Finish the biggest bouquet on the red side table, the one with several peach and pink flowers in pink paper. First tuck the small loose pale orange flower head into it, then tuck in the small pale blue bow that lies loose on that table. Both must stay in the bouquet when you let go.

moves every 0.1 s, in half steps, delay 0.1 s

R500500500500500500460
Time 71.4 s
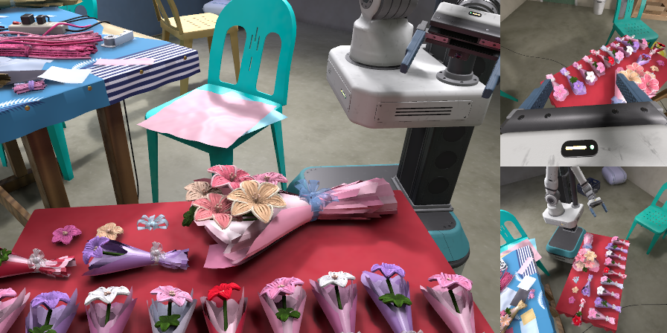C533 R573557395449548429416488553110e590452487

R483506503506502499500
R460518506517506497500
R432528511527508495500
R414536513532510492500
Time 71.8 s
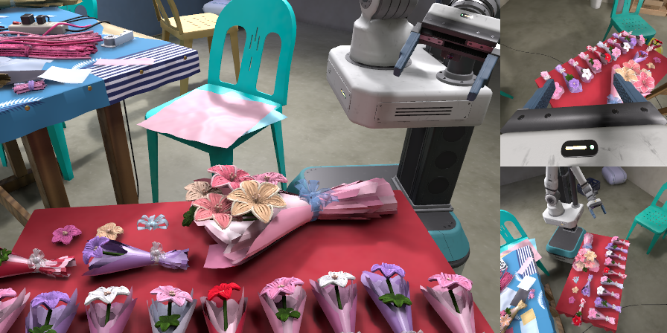C533 R568559396448554434417485554096e589452487

R403540517533508488500
R399544516532506484500
R397544515529504479500
R395542513523502478500
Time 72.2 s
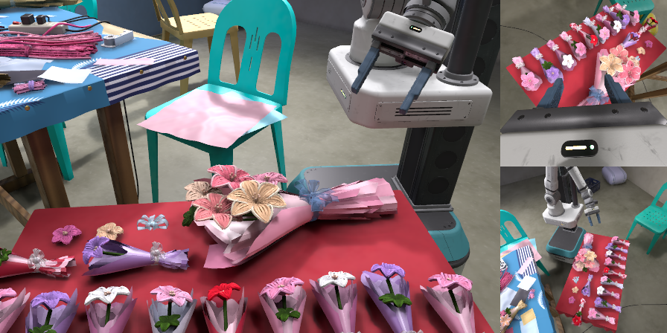C533 R548568399450572451418480553070e583452485

R396540511517500479500
R398540510510498480500
R398540510504498480500
R396540509499496484500
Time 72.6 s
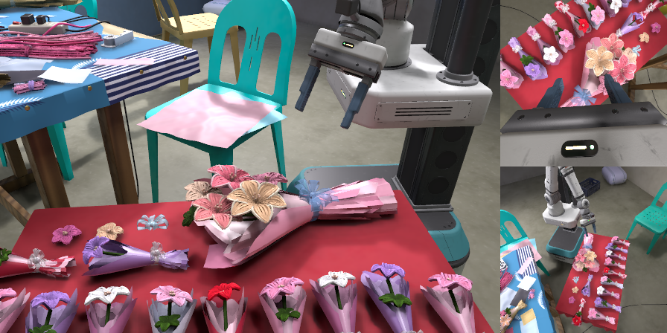C533 R527576401463583459415487551070e572455479

R396540507495494485500
R397540505492494488500
R395538505489496492500
R395538505486496497500
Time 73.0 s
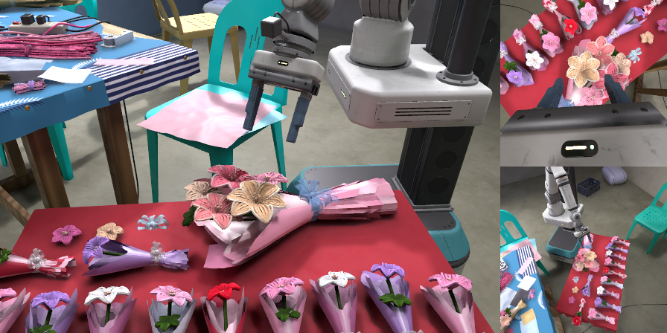C533 R506585402473585455413498548070e557460474

R393540504485496501500
R393540504485496503500
R393542504485496505500
R395542505487498505500
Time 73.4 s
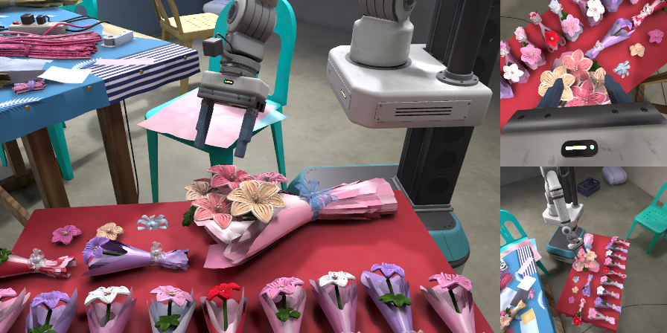C533 R484594403475580446411503546070e540468471

R395544505488500508500
R395546505488500508500
R399550506490500508500
R403550506492500509500
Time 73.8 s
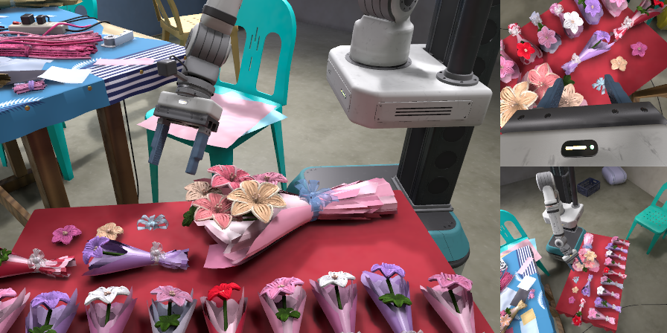C533 R463603405472574439411503545070e524480470

R411546506494502507500
R421540506495502505500
R436534503497502504500
R450528504
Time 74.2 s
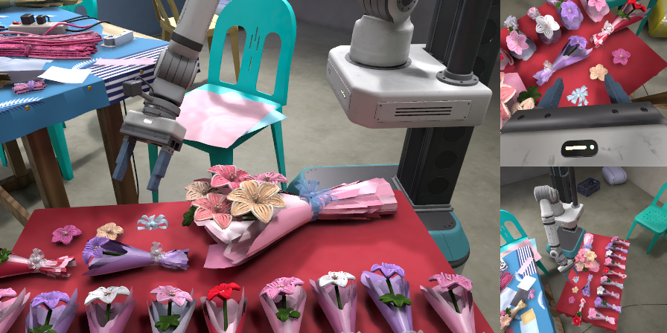C533 R445612406469571437411501545070e511494470

R469518502500502502500
R485506501
hold
hold
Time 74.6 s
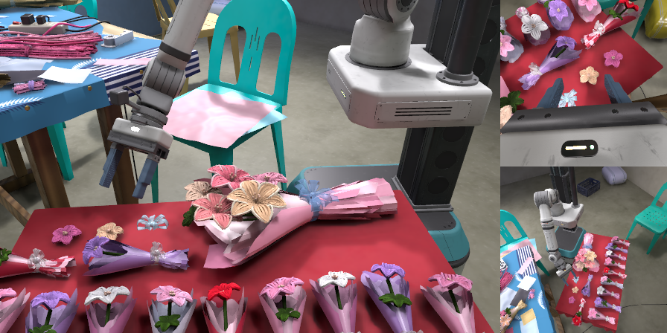C533 R440616406467570437411500546070e507499470

hold
R488516487500502500497
R477536473
R470556465
R474558468
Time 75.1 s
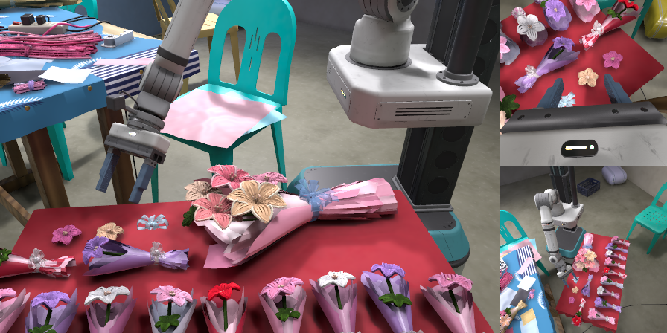C533 R437619404467570437412500547070e506503468

R480556478
R487550483
R492538490
R495526495
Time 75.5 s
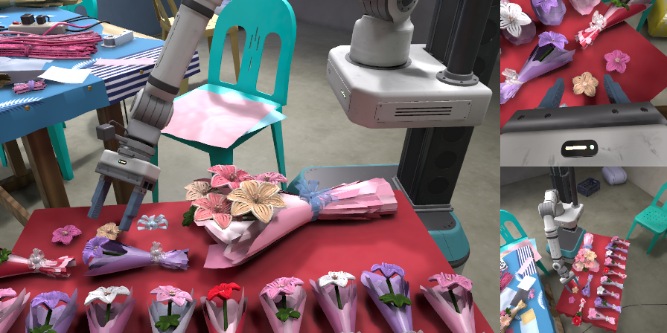C533 R433630399467570437411500547067e502516465

R498512498
hold
hold
hold
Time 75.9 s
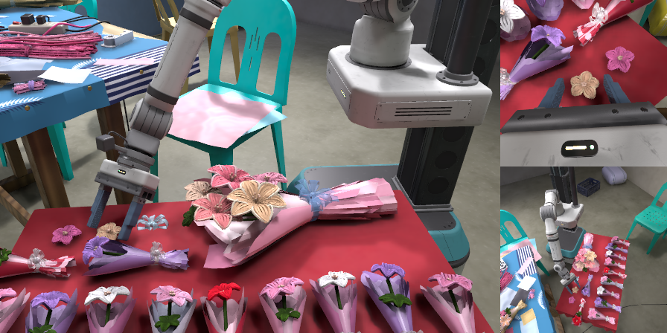C533 R433634398467570437412500547067e501519464

R498502502500500500473
hold
R498502502
hold
hold
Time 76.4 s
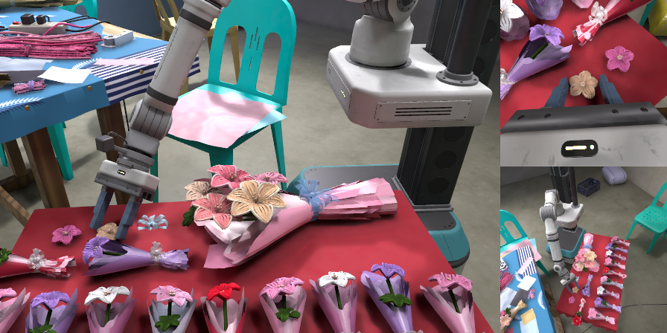C533 R432634398467570437412500547052e501519464

hold
hold
hold
hold
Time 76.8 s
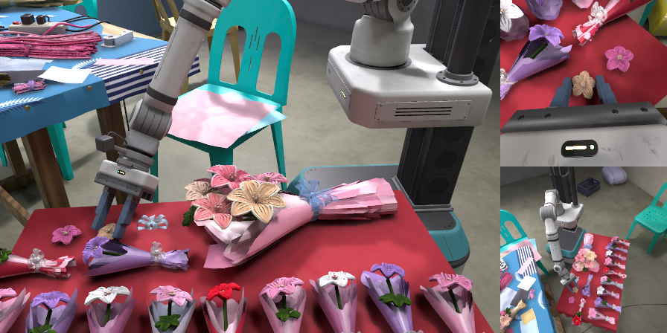C533 R432634398467570437412500547041e501519464

R500472500501510496500
R500444502504520493497
R504416503504528491496
R507410504504534489509
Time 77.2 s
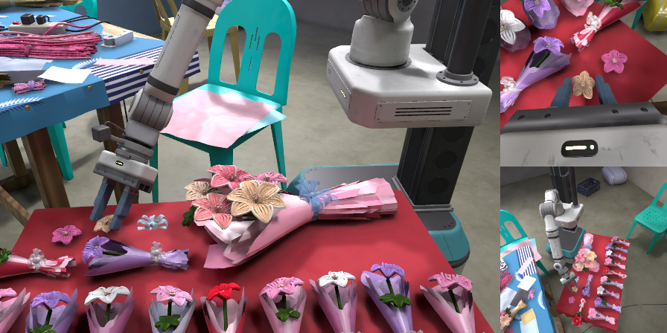C533 R432627398464572441416502554041e503515464

R517408506502538488500
R527416508502540488497
R542430507504538489500
R552440507504538489500
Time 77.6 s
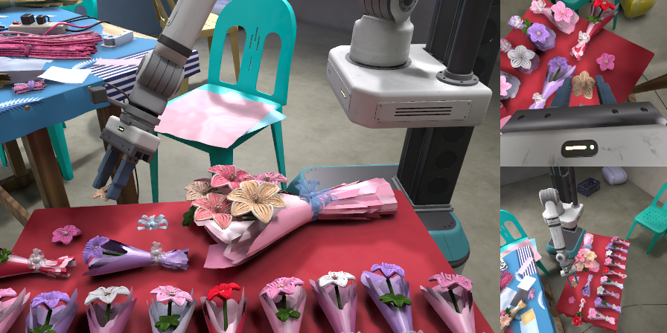C533 R436609399456576453434507575040e512498463

R567452510504538489500
R582464511506540489500
R598478512508538491500
R610488512507536493500
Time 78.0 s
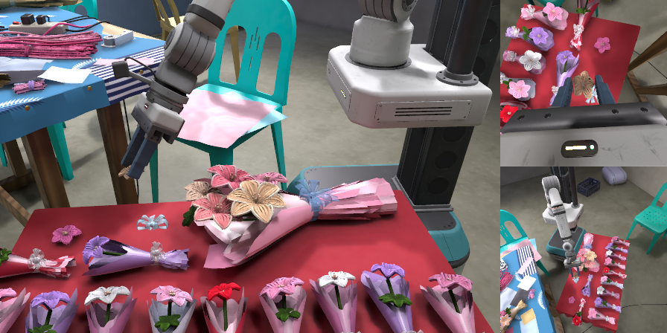C533 R450600401451581469457509590038e524485462

R618498514507534493500
R620504513509530496500
R622508513510528500500
R620508513509526504500
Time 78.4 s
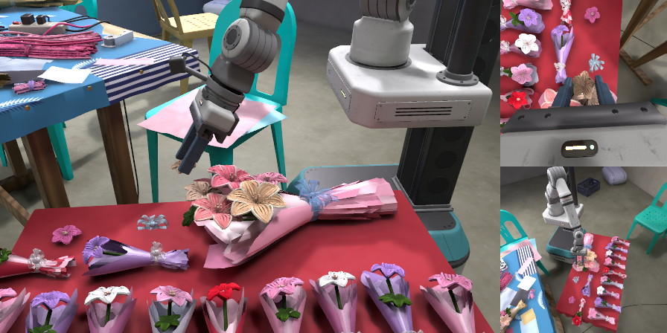C533 R473599404448584484478505597038e538477458

R618506512509524508500
R616504510506520511500
R614502509503516513500
R611502509503514515500
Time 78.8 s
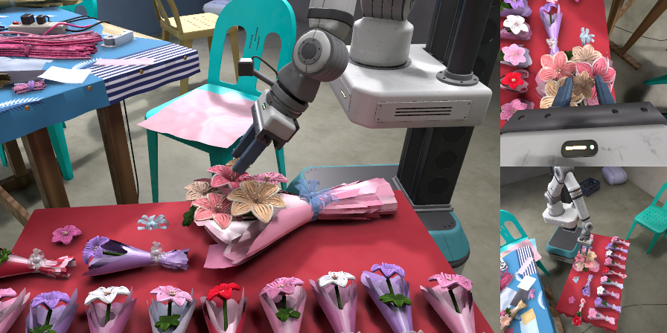C533 R497600406441581496494500600038e552474453

R598502508503512517500
R587502506501508516500
R568502506499504514500
R552500505498502510500
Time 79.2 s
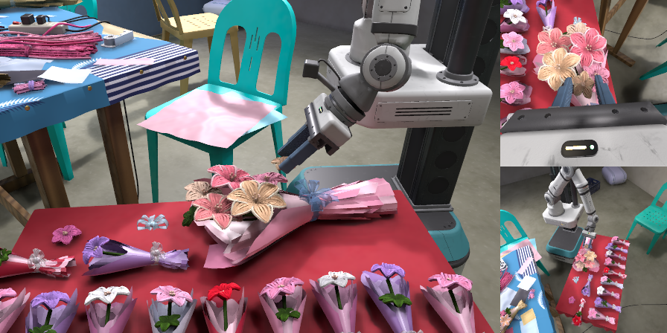C533 R517600407432573501501499600038e566474448

R530500502499500506500
hold
hold
hold
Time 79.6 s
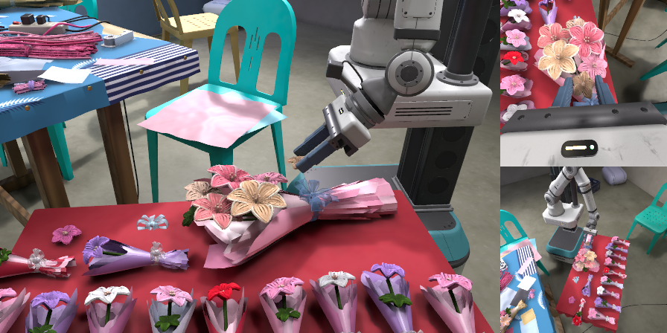C533 R522600407429571501501500600038e571475446

R500500500
R500510498
R501526494
R500540492
R500548490
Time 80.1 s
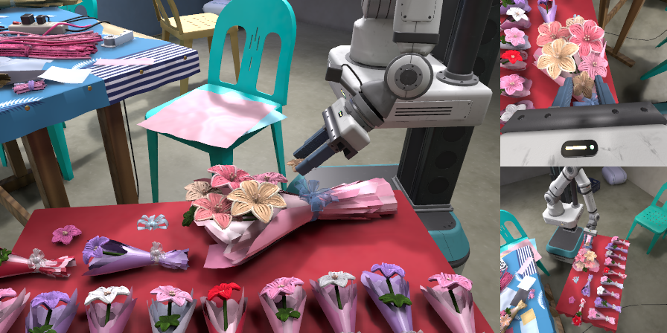C533 R522603407429571501501500600038e571476444

R498548489
R498544491
R493536493
R491530494
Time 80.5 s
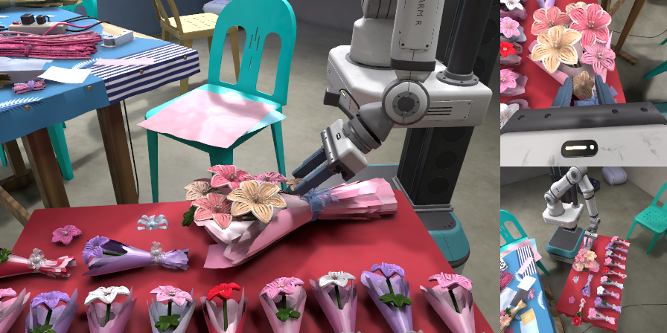C533 R522612405429571501501500600038e570484437

R489524496500502500500
R490518498
R494510499500500500500
hold
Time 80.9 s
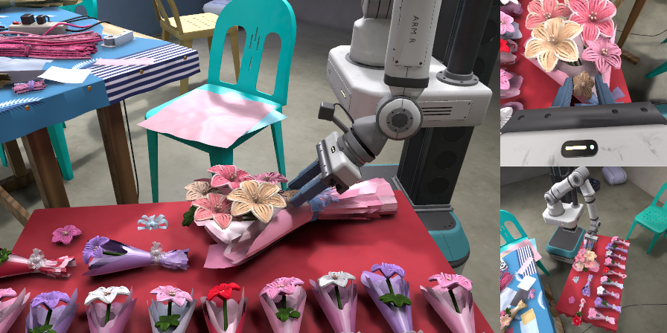C533 R520617404429571502502500600038e568488434

hold
R500500500
hold
R500500500500500500516
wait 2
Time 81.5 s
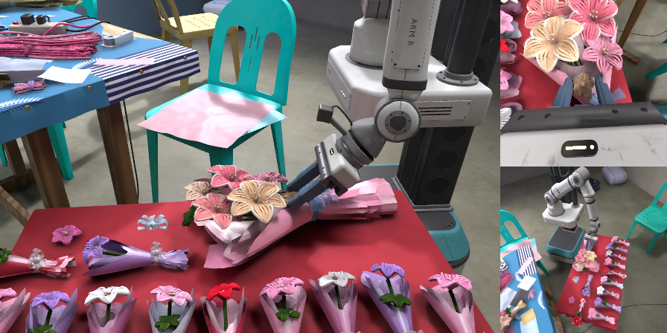C533 R520618404429571501502500600038e567489434

hold
hold
hold
hold
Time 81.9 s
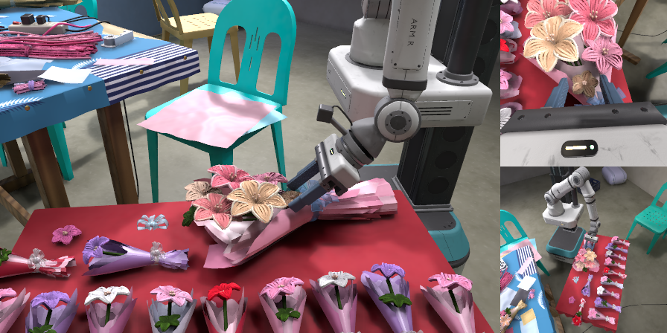C533 R520618404429571501502500600054e568489434

hold
R511476498
R523452499500498498500
R527432497501488494500
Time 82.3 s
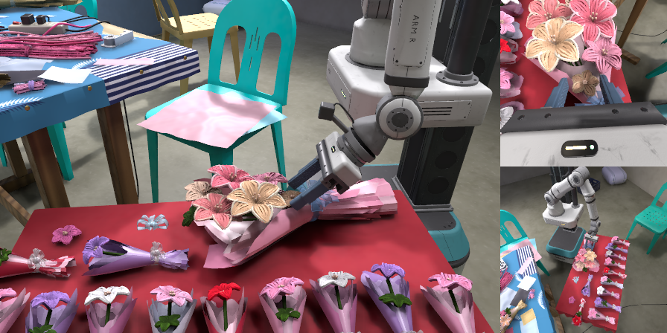C533 R521615403429571501501500600054e568488434

R521430498503478486500
R507436495502470482500
R495450497502468482500
R473468501502468482500
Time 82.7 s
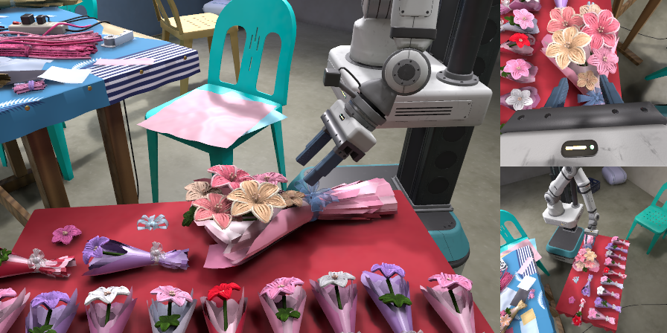C533 R524602403437577491485499599054e570475446

R456478503504470480500
R440488506504468480500
R431496506502468482500
R425502507501466486500
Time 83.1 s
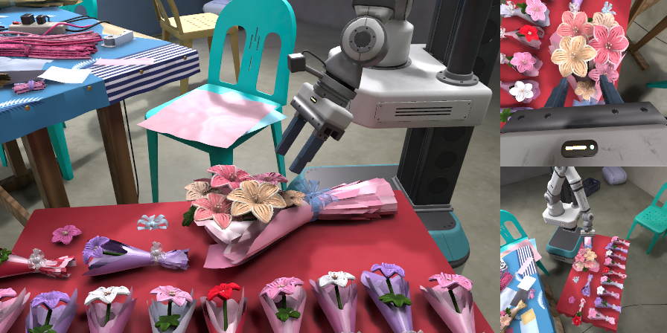C533 R515598404451585481464500593054e563468457

R423500507499466487500
R425500507498464489500
R427500507496464491500
R427500505495464493500
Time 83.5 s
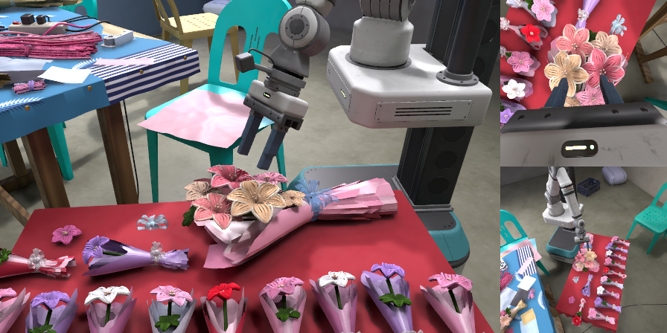C533 R499598405464588470442504582054e551468463

R429498506493464496500
R431496506492464498500
R434496505492464500500
R436500505491464502500
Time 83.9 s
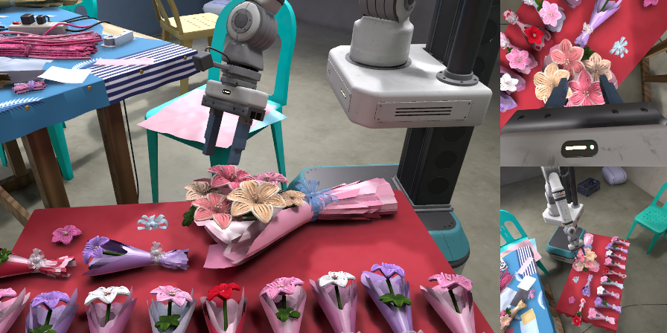C533 R485598407476588458424509564054e539470468

R438502504489466502500
R442506504489466504500
R446510503491464504500
R450516504491464504500
